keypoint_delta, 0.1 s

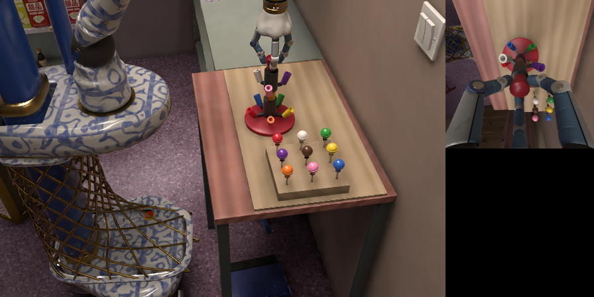R 104 700 1073, -2 100 0, 88 2 -47, 27, tips 0 -22 146, 19 12 146, -17 9 146. Base. Camera 916, -3 69 73, 100 4 0

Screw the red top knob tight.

R500498500525501505480500498t500517493i481490490m519490489 B500500500
